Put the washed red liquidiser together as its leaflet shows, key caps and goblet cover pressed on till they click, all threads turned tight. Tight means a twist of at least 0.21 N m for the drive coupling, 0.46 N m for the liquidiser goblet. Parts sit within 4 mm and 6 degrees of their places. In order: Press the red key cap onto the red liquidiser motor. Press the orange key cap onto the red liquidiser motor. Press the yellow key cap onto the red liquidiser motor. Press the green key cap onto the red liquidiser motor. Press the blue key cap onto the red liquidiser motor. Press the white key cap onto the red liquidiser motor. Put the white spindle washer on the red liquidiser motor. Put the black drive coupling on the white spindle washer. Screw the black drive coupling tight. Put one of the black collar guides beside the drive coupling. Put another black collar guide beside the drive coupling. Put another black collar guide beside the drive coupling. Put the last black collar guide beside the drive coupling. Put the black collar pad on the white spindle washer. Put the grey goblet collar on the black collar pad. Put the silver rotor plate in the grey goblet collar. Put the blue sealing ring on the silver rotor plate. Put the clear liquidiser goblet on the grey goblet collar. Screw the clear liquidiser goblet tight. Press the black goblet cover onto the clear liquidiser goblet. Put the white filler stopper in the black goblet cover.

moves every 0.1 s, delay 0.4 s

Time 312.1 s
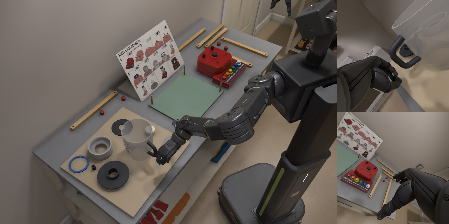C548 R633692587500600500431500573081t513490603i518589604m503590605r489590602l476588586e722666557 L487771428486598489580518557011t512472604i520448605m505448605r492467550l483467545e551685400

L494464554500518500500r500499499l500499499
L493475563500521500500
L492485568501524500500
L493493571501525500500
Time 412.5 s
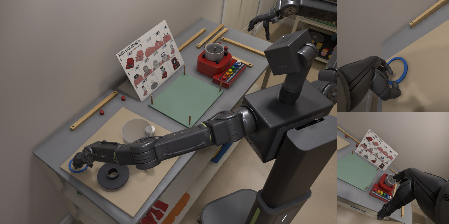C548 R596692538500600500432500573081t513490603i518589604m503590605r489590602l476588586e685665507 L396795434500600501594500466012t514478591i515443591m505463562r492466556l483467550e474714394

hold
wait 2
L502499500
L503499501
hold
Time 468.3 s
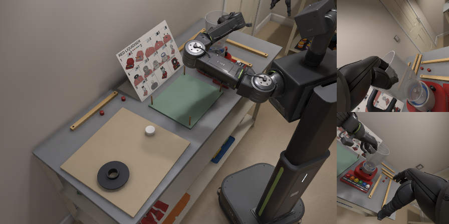C548 R633692588500600500432500573081t513490603i518588605m503590605r489590602l476588586e722666557 L570721595494594534517534408000t515462602i517451604m504454605r490455601l478451591e522695506

hold
L504501499500500503500
L507504501499500505500
L508507501499500505500
L507510501499500504500
L504511500
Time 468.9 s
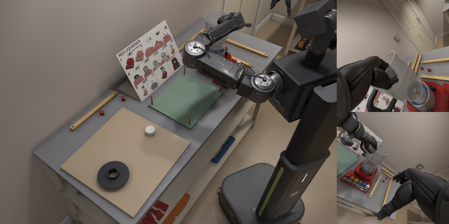C548 R633692588500600500432500573081t513490603i518588605m503590605r489590602l476588586e722666557 L570721595494594534517534408000t515462602i517451604m504454605r490455601l478451591e521695506

L503511499
L501508499
hold
hold
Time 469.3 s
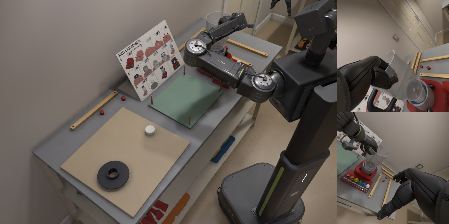C548 R633693588500600500432500573081t513490603i518588605m503590605r489590602l476588586e722666557 L572723595490594532515533407000t515462602i517451604m504454605r490455601l478451591e523695508

Ll499502499
hold
L500498498
L500500498500500501500
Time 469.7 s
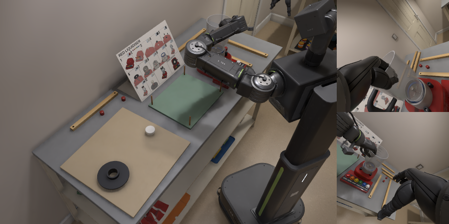C548 R633692588500600500432500573081t513490603i518588605m503590605r489590602l476588586e722666557 L572727596489594532515533407000t515462602i517451604m504454605r490455601l478451591e523697509

L500504498
L500507498
L500509499
L500508499
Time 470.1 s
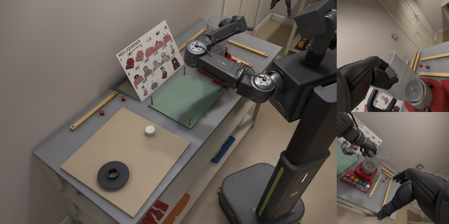C548 R633692588500600500432500573081t513490603i518588605m503590605r489590602l476588586e722666557 L572727596489594532515533407000t515462602i517451604m504455605r490455601l477451591e523697509

hold
Ll501502500
hold
hold
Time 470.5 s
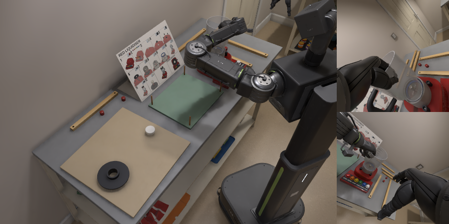C548 R633692588500600500432500573081t513490603i518588605m503590605r489590602l476588586e722666557 L572729595489594531515533407000t515462602i517451604m504455605r490455601l477451591e523698509

L500500498500500500500t497482491i500512495m500507497r500501500l500501499
Lt499500500i500501500m500501500r500501500l499500500
Lt500501500i500499500m500499500r500499500l500499500
Lt499501500i500498500m500498500r500498500l500498500
Lt499501499m500498499r500497500l500497500
Lt499502500i500498500m500498500r500497500
L501499499t498513501i500491500m500491500r500491500l499492500
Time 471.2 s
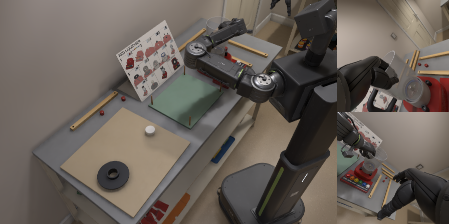C548 R633692588500600500432500573081t513490603i518588605m503590605r489590602l476588586e722666557 L572730595489594531515533407000t516464603i517450605m504454605r490455601l477450591e523699509

Lt498515501i500487500m500490500r500490501l499492500
Lt498512501i500491500m499492500r500491501
Li500498500
Li501503500
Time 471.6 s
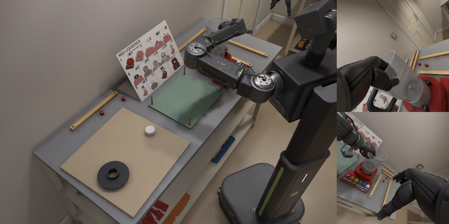C548 R633692588500600500432500573081t513490603i518588605m503590605r489590602l476588586e722666557 L572731595489594531515533407007t515468603i517446605m504449605r490450601l477446591e523699509

Li501504500
L500495498
L500488498
L500479498e502484499
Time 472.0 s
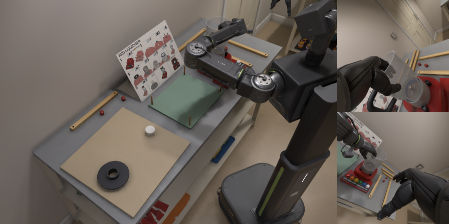C548 R633692588500600500432500573081t513490603i518588605m503590605r489590602l476588586e722666557 L572730596489594531515533407027t513479604i517438605m504442605r490442602l477440591e523699509

L500471499e504474498
L500467499e505470497
L500464499e505473497
L500466498e505477497
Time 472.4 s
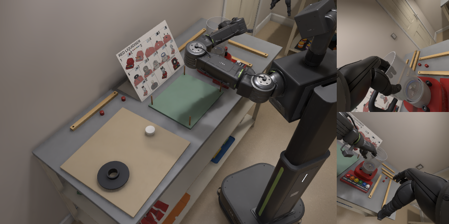C548 R633692588500600500432500573081t513490603i518588605m503590605r489590602l476588586e722666557 L572729595489594531515533407026t513480604i518441605m503442605r490441602l477440591e523698509

L500470498e505477496
L500479498e505480497
L500487499
hold
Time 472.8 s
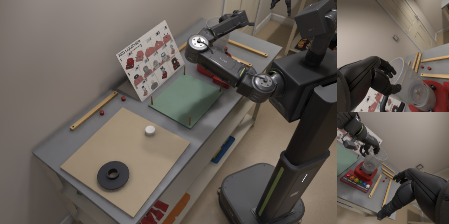C548 R633692588500600500432500573081t513490603i518588605m503590605r489590602l476588586e722666557 L572718595489594531515533407026t513480604i518441605m503442605r490441602l477440591e524690508

hold
hold
hold
Lt512496501i500490501m500496501r499499500
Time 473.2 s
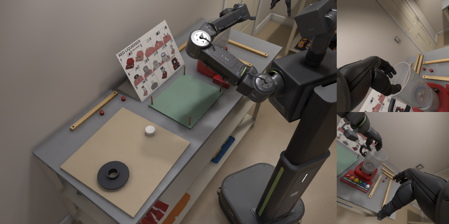C548 R633692588500600500432500573081t513490603i518588605m503590605r489590602l476588586e722666558 L572712595489594531515533407026t513480604i518441605m503442605r490441602l477440591e526683507

Lt533479494i502468497m500480503r499490502l499496500
Lt542462481i503450485m500452497r498471500l496485499
Lt531450467i503455480m500440483r497449488l492472492
Lt502450462i502472482m500457482r497451480l492466484
Lt490466473i501487489r498472484
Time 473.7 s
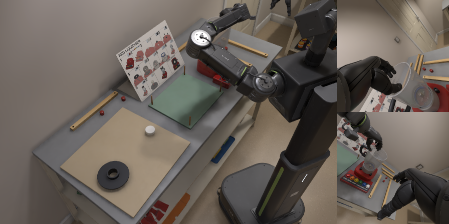C548 R633692588500600500432500573081t513490603i518588605m503590605r489590602l476588586e722666558 L572712595489594531515533407030t526475605i518429606m503435607r489439603l477439591e526683507

Lt490484487i501493493m500491492r499490492
Lt495495497m500494494r499494494l499494494
Lt497499500l499496495
L500498500500501500500
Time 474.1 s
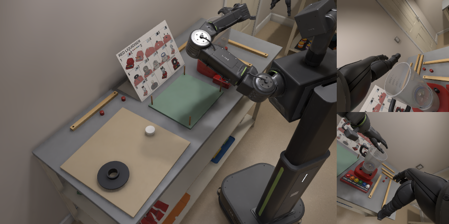C548 R633692588500600500432500573081t513490603i518588605m503590605r489590602l476588586e722666558 L572712595489594531515533407028t556423570i522384586m503379593r486387590l468407581e526683507

L499498502501503500500t498499500
L498503505502507500500t496498500
L497509509503512499500t498499500
L495516514504517499500t501500500
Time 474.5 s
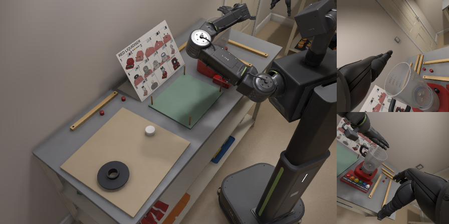C548 R633692588500600500432500573081t513490603i518588605m503590605r489590602l476588586e722666558 L572712595489594531515533407025t548413562i522379581m503372586r485379582l467398572e526683507

L493521519505520498500t501500500
L492525521505523497500
L492527521506524497500t499500500
L492527521506524496500t501501500
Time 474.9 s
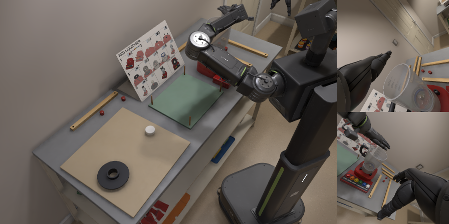C548 R633692588500600500432500573081t513490603i518588605m503590605r489590602l476588586e722666558 L572713598492594534507534406024t545412563i522379581m503372586r485378582l467397571e525685506

L492527521506523496500t501500500e498517502
L492525519505521496500e501515506
L493522517505518497500e503514508
L495518512504512497500
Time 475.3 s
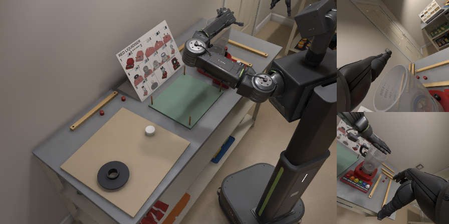C548 R633692588500600500432500573081t513490603i518588605m503590605r489590602l476588586e722666558 L570722606505592539482539410024t546413562i522379581m503372586r485378582l467397571e521694505

L497515507503507498500
hold
L500505500
hold
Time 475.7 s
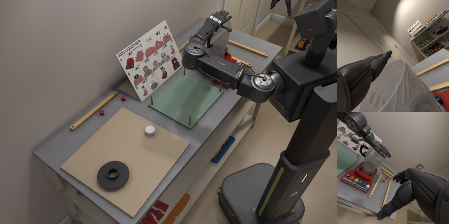C548 R633692588500600500432500573081t513490603i518588605m503590605r489590602l476588586e722666557 L568729611516590541466544417025t547413562i522379581m503372586r485378582l467397571e521698506

hold
hold
hold
Le500510501
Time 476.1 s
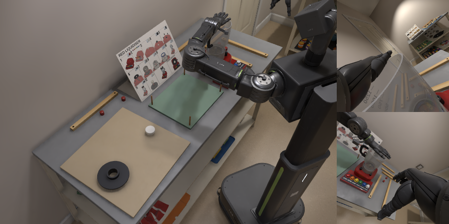C548 R633692588500600500432500573081t513490603i518588605m503590605r489590602l476588586e722666557 L568732613519589542463546419024t547413562i522379581m503372586r485378582l467397571e522701507

Le499522501
Re499498500 Le500530502
Le502535503
Le503535502
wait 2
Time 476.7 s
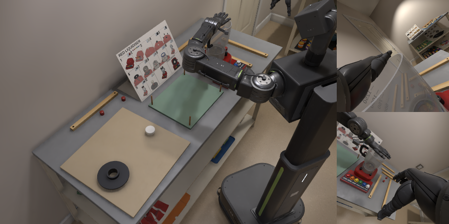C548 R633692588500600500432500573081t513490603i518588605m503590605r489590602l476588586e722666557 L568732613519589542463546419024t547413562i522379581m503372586r485378582l467397571e521706507

hold
hold
hold
L501499499
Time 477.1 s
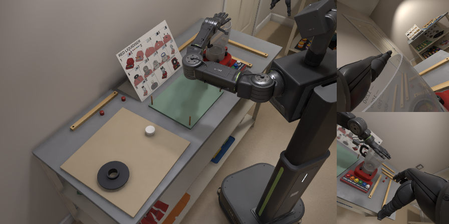C548 R633692588500600500432500573081t513490603i518588605m503590605r489590602l476588586e722665557 L568732613519589542463546419024t547413562i522379581m503372586r485378582l467397571e522714508

L501500499
L501504499
L501509499
L501510499
L501508499500501500500
L501504498500508500500
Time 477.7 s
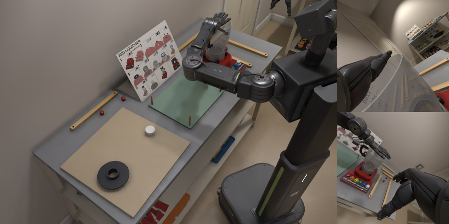C548 R633692588500600500432500573081t513490603i518588605m503590605r489590602l476588586e722665557 L568733613519589542463546419024t547413562i522379581m503372586r485378582l467397571e522715508

L501503497500515500500l500499500
L502502497500521500500t500501501l500499500
L502502497500524500500l500501501
L502502497500526500500t501502502l500501501
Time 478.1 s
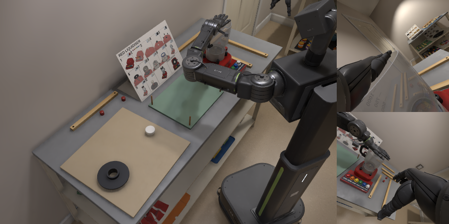C548 R633692588500600500432500573081t513490603i518588605m503590605r489590602l476588586e722665557 L568735613519589542463546420024t547412562i522379581m503372586r485378582l467397571e522716508

L501502496500526500500t501502502
L502502496500526500500t500501502l500501501
L502502496500526500500t502502503l501501502
L501502496500526500500
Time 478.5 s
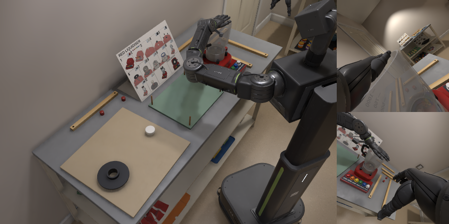C548 R633692588500600500432500573081t513490603i518588605m503590605r489590602l476588586e722665557 L568735612529589535444546431023t545412561i522379581m503372586r485378582l466396570e525720511

L501502495500525500500t502502503l501502502
L501502496501518500500t503503503l501503503
Lt504503503
Lt505503502l500501501
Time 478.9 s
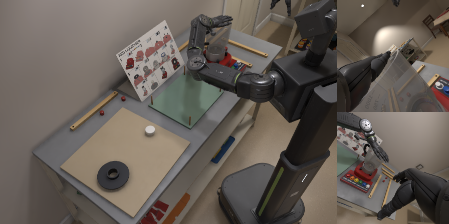C548 R633692588500600500432500573081t513490603i518588605m503590605r489590602l476588586e722665557 L569735611538589526427546449023t544411562i522379581m503372586r485378582l466396571e531721517

Lt506504502
L501502498500501501500t506504503
hold
hold
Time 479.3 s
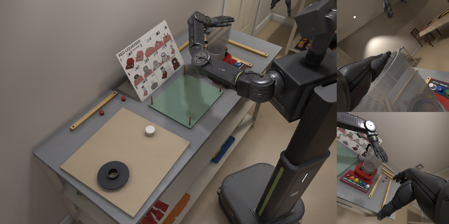C548 R633692588500600500432500573081t513490603i518588605m503590605r489590602l476588586e722665557 L569735610542589521420547461023t544412562i522379581m503372586r485378582l467397572e535720522

Lt506504502
L500499498t506504503
L500493498
L500491498500496501500t506504502
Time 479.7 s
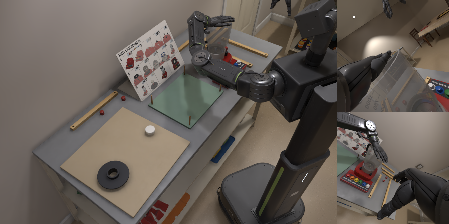C548 R633692588500600500432500573081t513490603i518588605m503590605r489590602l476588586e722666557 L569735610542589520420546462024t545412562i522379581m503372586r485378582l467397572e535720522

L500492499500489501500
L501495500500481500500t500500499l500499499e481501481
L501497501501477500500t497497498
L501498501501475500500t496497498
L500499501501475499500
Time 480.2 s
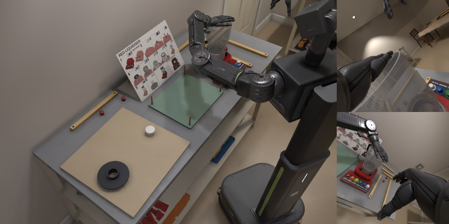C548 R633693588500600500432500573081t513490603i518588605m503590605r489590602l476588586e722666557 L569733610541589520421546460027t550416565i522379581m503372586r485378582l467398572e534720521

L500499501501475500500
L500499501501475500500
L500499501501475500500
L500499501500475499500
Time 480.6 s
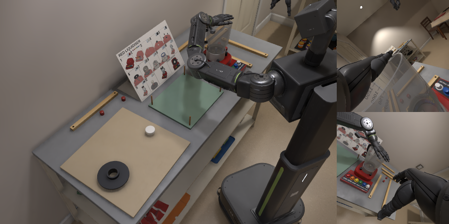C548 R633692588500600500432500573081t513490603i518588605m503590605r489590602l476588586e722665557 L569733611534589530433545441025t548413563i522379581m503372586r485378582l467397571e527719514

L500499501500475499500
L500499501500476499500
L500499502501475500500
L500499502501475500500
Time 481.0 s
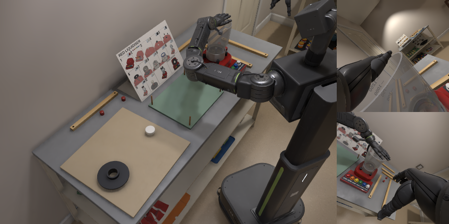C548 R633692588500600500432500573081t513490603i518588605m503590605r489590602l476588586e722665557 L568733612525589537449545427025t547413562i522379581m503372586r485378582l467397571e523717510

L499498502501475500500e505504507
L498498502501474500500
L498498501501474500500
L498498501501474500500
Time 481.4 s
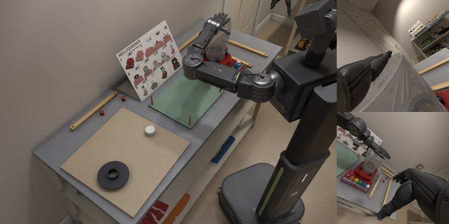C548 R633692588500600500432500573081t513490603i518588605m503590605r489590602l476588586e722665557 L568733613515589542471545416025t547413562i522379581m503372586r485378582l467397571e522713508

L498499501501474500500
L498499501500474500500
L498502501500479501500
L499508500500486501500
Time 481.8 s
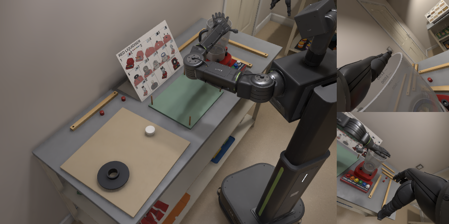C548 R633692588500600500432500573081t513490603i518588605m503590605r489590602l476588586e722666557 L567733614502589545496546411025t547413562i522379581m503372586r485378582l467397571e524715510

L499511499e505503505
L500510499
L500505499500504500500
L501503498500512500500t499500501
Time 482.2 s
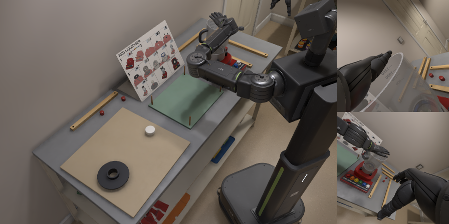C548 R633692588500600500432500573081t513490603i518588605m503590605r489590602l476588586e722666557 L566733615490589545520546414025t547413562i522379581m503372586r485378582l467397571e528716516

L501503498500519500500t499500501
L501503498500524500500l500501501
L501503497500525500500t501501501
L501503497500526500500
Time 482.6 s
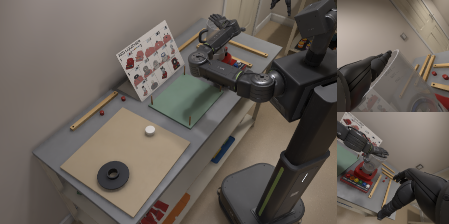C548 R633692588500600500432500573081t513490603i518588605m503590605r489590602l476588586e722665557 L566735615488589545523546415024t546412562i522379581m503372586r485378582l466396571e529717516

L502503497500526500500t502502502l501501502
L502503497500526500500t502502502
L502503497500526499500t501502503l501502502
L501503497500526499500l501503503
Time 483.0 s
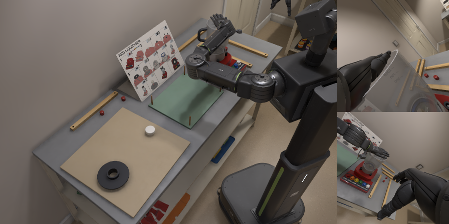C548 R633692588500600500432500573081t513490603i518588605m503590605r489590602l476588586e722665557 L567735614497589546505546411023t545412561i522379581m503372586r485378582l466396571e525717512

L501503497500526499500
L500503497500525500500t502502503l501502502
L500503497500525500500t503503503
L501503497500526500500t504504503
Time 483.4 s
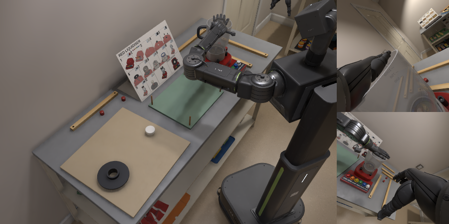C548 R633692588500600500432500573081t513490603i518588605m503590605r489590602l476588586e722665557 L568735613512589544477546414023t544411561i522379581m503372586r485378582l466396571e522713508

L501503496500526500500t504504504l501502503
L502503496500527500500t503503504
L501503496500526500500t504504504l501502503
L501504496500527500500
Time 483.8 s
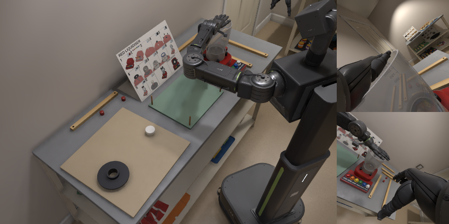C548 R633692588500600500432500573081t513490603i518588605m503590605r489590602l476588586e722665557 L568735613522589540457546422023t545411561i522379581m503372586r485378582l466396571e522713508

L501504496500526500500
L501504495500526500500t502503504
L501504496500522501500t505504504l501503502
Lt504504504
